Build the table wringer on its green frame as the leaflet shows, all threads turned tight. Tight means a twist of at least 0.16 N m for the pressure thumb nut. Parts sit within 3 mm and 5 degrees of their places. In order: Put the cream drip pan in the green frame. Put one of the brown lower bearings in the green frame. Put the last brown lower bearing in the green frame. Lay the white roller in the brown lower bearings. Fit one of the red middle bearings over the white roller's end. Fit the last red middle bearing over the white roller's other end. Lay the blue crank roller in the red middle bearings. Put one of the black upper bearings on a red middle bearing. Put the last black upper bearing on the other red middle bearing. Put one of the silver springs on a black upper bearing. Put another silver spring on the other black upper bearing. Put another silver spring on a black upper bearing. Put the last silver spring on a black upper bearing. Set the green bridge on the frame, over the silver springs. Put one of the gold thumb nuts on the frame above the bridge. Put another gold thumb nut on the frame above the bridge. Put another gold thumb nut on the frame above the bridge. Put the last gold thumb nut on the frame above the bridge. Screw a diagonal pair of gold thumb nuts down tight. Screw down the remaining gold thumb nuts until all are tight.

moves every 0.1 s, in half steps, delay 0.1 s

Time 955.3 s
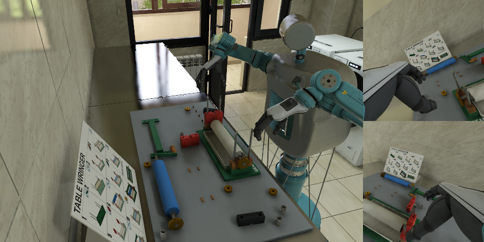C529 R536613532514588454403502475095t515492624i521602625m504602625e553593631 L568613431478596516589513543059t515491625i521416626m504416626e659606409

hold
hold
hold
R500500500 B500503500
B501512500
B503525500
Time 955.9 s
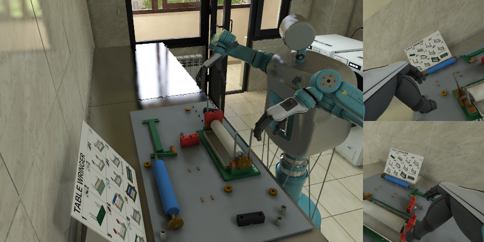C529 R536612532514587454403502474095t515492624i521602625m504602625e553592631 L568613430478596515589513543059t515491625i521416626m504416626e659606409

B505537500
B506548500
B507555500
B508560500
B508561500
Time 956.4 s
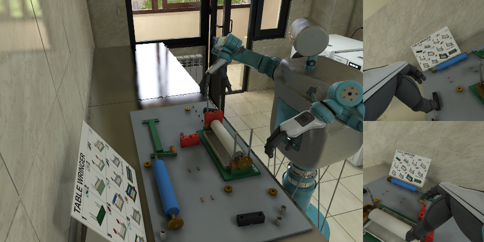C529 R539612507514587454403502475095t515492624i521602625m504602625e556592609 L571613406478596516589513543059t515491625i521416626m504416626e662606388

B508560499
B507555499
B506548500
B505539500
B503528500
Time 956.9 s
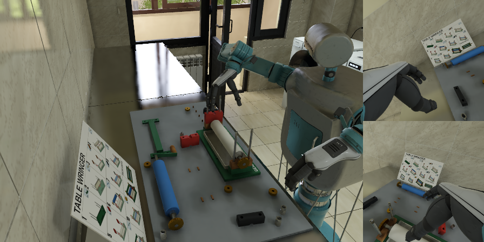C529 R542612476514588454403502475095t515492624i521602625m504602625e559592578 L575613375478596516589513543059t515491625i521416626m504416626e666606356

B502516500
hold
R498500504
hold
hold
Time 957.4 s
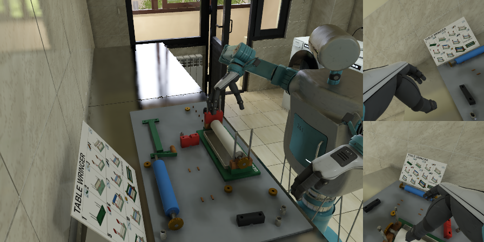C529 R543612471514587454403502475095t515492624i521602625m504602625e560592570 L575613370478596516589513543059t515491625i521416626m504416626e667606348

hold
hold
hold
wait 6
Re510478505
Re516464507
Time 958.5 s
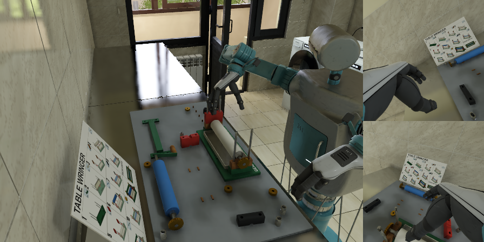C529 R543612471514587454403502475095t515492624i521602625m504602625e560592570 L575613370478596516589513543059t515491625i521416626m504416626e667606348

Re518462509
hold
hold
hold
hold
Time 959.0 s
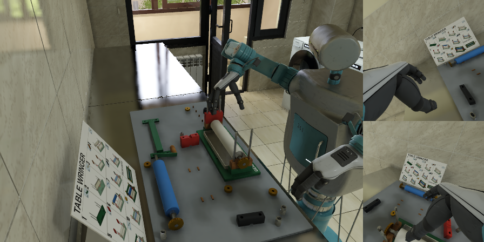C529 R543612471514587454403502475095t515492624i521602625m504602625e564586571 L575613370478596516589513543059t515491625i521416626m504416626e667606348

hold
R489512511t500498499i500503499m500503500
R475524521502500500500
R467532528514500503500t500498500i500502500m500502500
R467534528524498509500e500496496
R465534528533496510500e500488492
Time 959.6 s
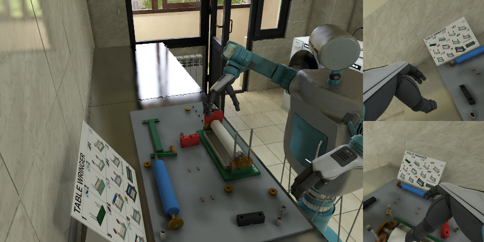C529 R539616475514589457403503475096t515489623i521605624m504605625e564588573 L575613370478596516589513543059t515491625i521416626m504416626e667606348

R463536530535498510500
R462538532535498510500
R463540530535498510500
R463540530535498512500
R463538530535498512500
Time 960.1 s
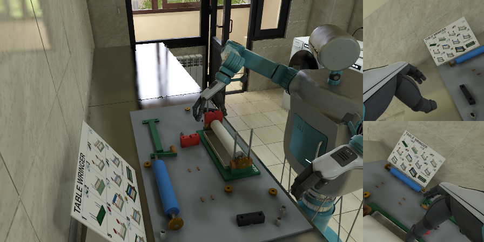C529 R529626484506599487404502473096t515489623i521604625m504605625e562586569 L575613370478596516589513543059t515491625i521416626m504416626e667607348

R463540530535498510500
R463540530535498510500
R463542530533496512500
R463544530533496512500e491502474
R465546528535498512500e491500472
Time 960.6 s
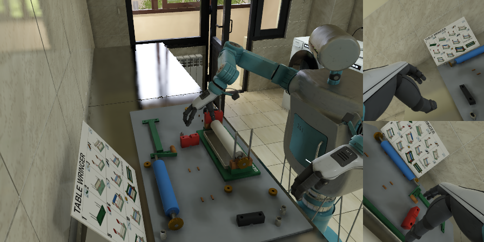C529 R519637493495598518404501471096t515489623i521604625m504605625e560587564 L575613370478596516589513543059t515491625i521416626m504416626e667607348

R469546526535498512500
R473548521531498510500
R479546517527498511500
R487542511516498507500
R494536504
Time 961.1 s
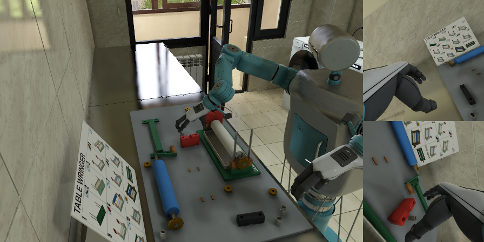C529 R510649501485588545405500469096t515489623i521604625m504605625e557589557 L575613370478596516589513543059t515491625i521416626m504416626e667607348

R498520502
hold
R500500500
hold
hold
R500514500
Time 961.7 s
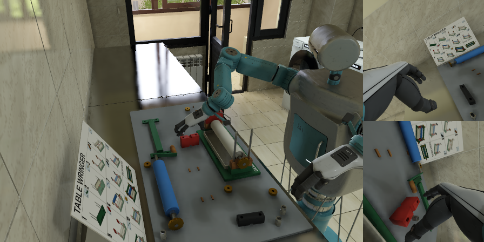C529 R509654501484587547405500468096t515489623i521604625m504605625e556592556 L575613370478596516589513543059t515491625i521416626m504416626e667607348

R498530500
R498540500e493516488
R498542500500502500500e493516488
R500536498e496514492
R500528498
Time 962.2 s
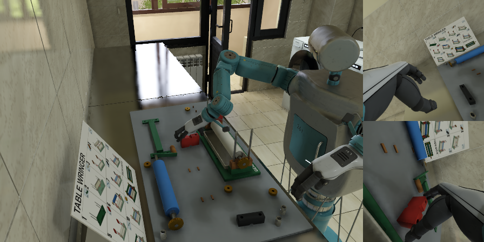C529 R509662501485587548405500469096t515489623i521604625m504605625e555595554 L575613370478596516589513543059t515491625i521416626m504416626e666607348

R500516500
hold
hold
Rt500503501i500497501m500497500
Rt500508501i500492501m500491500
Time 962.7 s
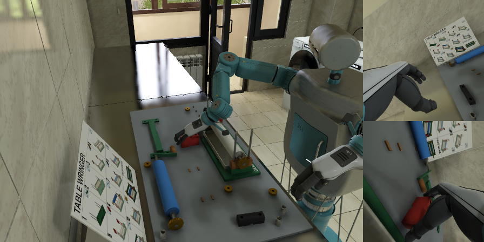C529 R509665501484587547405500469096t515489623i521604625m504605625e554597554 L575613370478596516589513543059t515491625i521416626m504416626e667606348

Rt500512501i500489500m500488500
Rt500499500i500503499m500488500
Rt500503501i500500501m500500501
Rt500519502i500490502m500497500
Rt501537502i499478503m500493500
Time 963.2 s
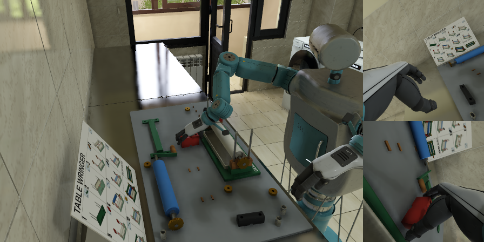C529 R509665501484587547405500469090t515493624i521600626m504597626e554597554 L575613370478596516589513543059t515491625i521416626m504416626e667606348

Rt501537500i499478502m500488500
Ri499477501m500486499
Rt501528499
Rm501486499
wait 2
R502482498
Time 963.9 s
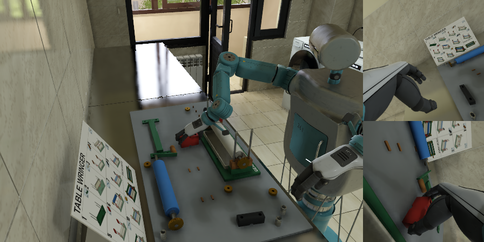C529 R509665501484587547405500469079t515502626i521596626m504596625e554597554 L575613370478596516589513543059t515491625i521416626m504416626e667606348

R506460494
R519438481
R532428468500502498500
R544426458e508456468 Le500502500
R552430449502502500500e508456460
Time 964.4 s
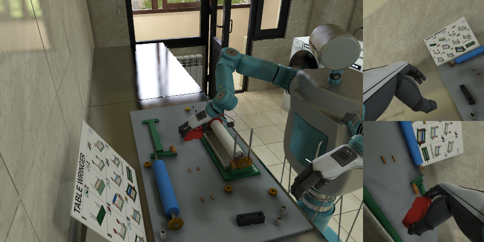C529 R514652497485587547405500470079t515502626i521595626m504596625e555592552 L575613370478596516589513543059t515491625i521416626m504416626e667606348

R555434445502502500500e510458451
R557438443
R557440443500504500500
R559438443
R559440443
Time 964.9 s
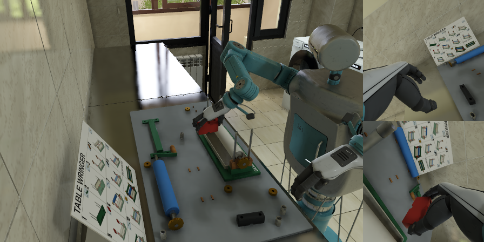C529 R529635482486587548404500472079t515502626i521595626m504596625e558581540 L575613370478596516589513543059t515491625i521416626m504416626e667606348

R559440443500502500500e533450440
R557440443e543442438
R559440441500502498500e551442439
R559442443500502498500e555448441
R557446443500502500500
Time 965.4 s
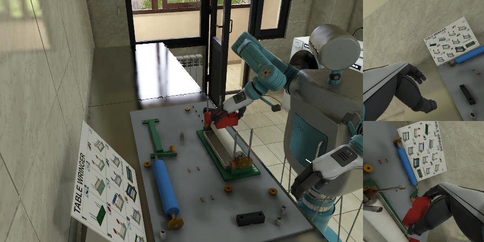C529 R545619466488587548404501474079t515502626i521595626m504596625e567568524 L575613370478596516589513543059t515491625i521416626m504416626e667606348

R552456449500502500500e531488448
R542470460500502500500
R527492475
R515506485t500529499i499479501
R506508494
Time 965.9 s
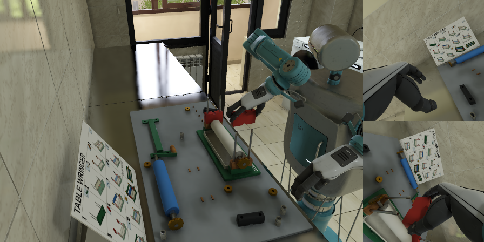C529 R556611456488587549403501475079t515502626i521595626m504596625e575564512 L575613370478596516589513543059t515491625i521416626m504416626e667607348

hold
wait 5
R500502498
R500504494500500502500
R501504490
R503504490500500502500
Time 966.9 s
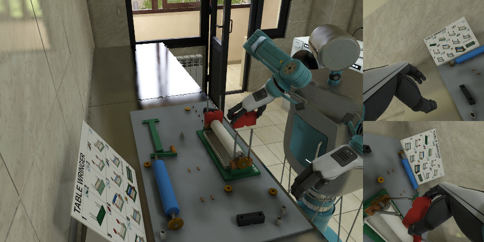C529 R556612455488587549403500475078t515502626i521595626m504596625e576564510 L575613370478596516589513543059t515491625i521416626m504416626e667607348

R503504490500500504500
R501504488
R501502488500500504500
R502506492
R500508496
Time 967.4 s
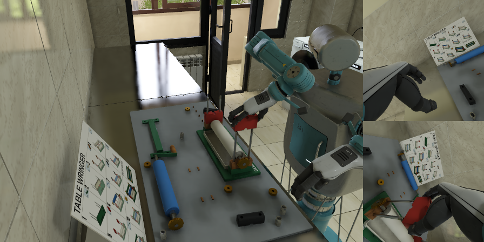C529 R556613452485586549403498475078t515502626i521595626m504596625e577565507 L575613370478596516589513543059t515491625i521416626m504416626e667607348

R500510500
R500512500
R500512500
R500512500
R500510500
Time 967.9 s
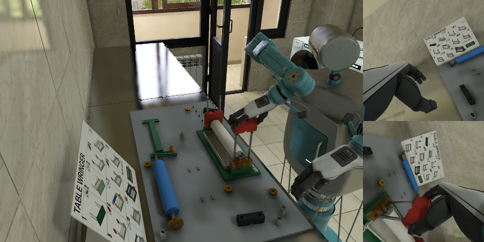C529 R556616451485586549403497475078t515502626i521595626m504596625e576566506 L575613370478596516589513543059t515491625i521416626m504416626e667607348

R500510500
R500512500
R500512500
R500510500
R500512500
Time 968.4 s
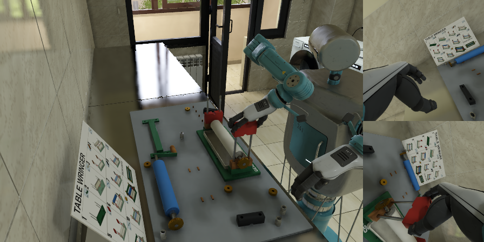C529 R556619451485586549403497475078t515502626i521595626m504596625e575568506 L575613370478596516589513543059t515491625i521416626m504416626e667607348

R500514500
R500498502t504529500
R500496502500500500500
hold
hold
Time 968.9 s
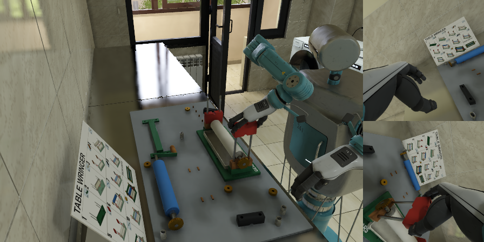C529 R556620451485586549403497475078t515501626i521595626m504595626e575568506 L575613370478596516589513543059t515491625i521416626m504416626e667607348

hold
hold
R500498502
hold
R502500500
R502504500
